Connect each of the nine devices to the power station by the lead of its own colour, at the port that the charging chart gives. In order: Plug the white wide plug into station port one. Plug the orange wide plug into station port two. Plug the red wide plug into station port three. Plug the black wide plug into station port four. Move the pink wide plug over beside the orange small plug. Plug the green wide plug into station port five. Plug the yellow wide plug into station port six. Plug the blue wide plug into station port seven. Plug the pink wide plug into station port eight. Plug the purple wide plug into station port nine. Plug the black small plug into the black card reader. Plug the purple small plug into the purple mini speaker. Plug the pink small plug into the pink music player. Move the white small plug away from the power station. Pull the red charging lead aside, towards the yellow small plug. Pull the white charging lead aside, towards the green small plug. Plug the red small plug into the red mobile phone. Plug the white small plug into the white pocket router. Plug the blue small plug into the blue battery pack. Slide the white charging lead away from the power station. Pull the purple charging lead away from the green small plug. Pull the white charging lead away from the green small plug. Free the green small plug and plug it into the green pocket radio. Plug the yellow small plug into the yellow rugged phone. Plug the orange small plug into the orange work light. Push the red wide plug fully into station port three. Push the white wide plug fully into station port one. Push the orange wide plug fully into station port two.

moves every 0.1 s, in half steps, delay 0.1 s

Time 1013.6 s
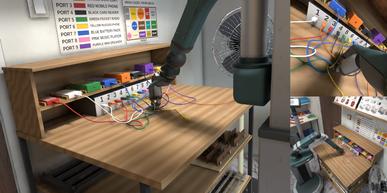C515 R504580507492600495447500585000t516538624i517556625m506544567e561460443

R497500505
R494500509i501488496m500501497
R491500510
R492502506
R493502503
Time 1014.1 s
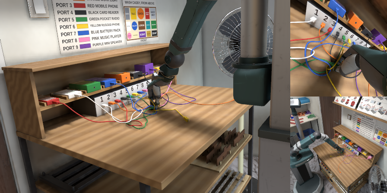C515 R502580509492600495447500585000t515537624i516557626m506545563e561462443

hold
hold
hold
R493500496500498500500
R488500491500496500500
R486502489
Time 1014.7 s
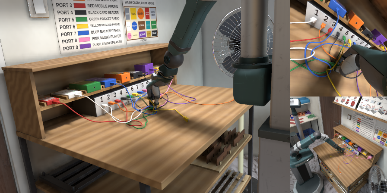C515 R501580509493600495447500585000t515537624i516557626m506545563e560462443

R486502489500496500500
R484502488
R486502489500496500500
R492500492
hold
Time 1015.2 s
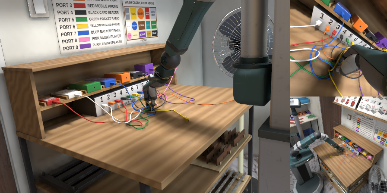C515 R497580506493600495444500583000t515538624i516557626m506545563e559462442

hold
hold
R492502498
R484502496500498500500i502487495
R486502497t501509497i501491496m500500502
Rt500501500i500498499m500499504
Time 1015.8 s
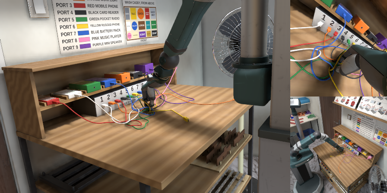C515 R495580505493600495443500582000t515537624i516557625m506545563e558463442

Rt500496500i499504500m500497508
Rt501495500m500499509
Rt501494500i500504500
hold
Rt501495501i500502500m500500502
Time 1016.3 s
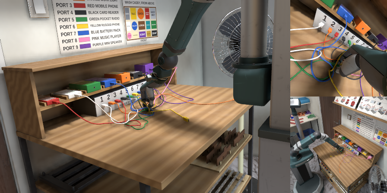C515 R495580505493600495443500582003t514534623i516561625m507543573e558463442

Rt501495501
Rt501500500i500498499
Rt501505499i501493498m500500498
Rt501501500i500499500m499500500
R503498503t501505499i501495499m500500498
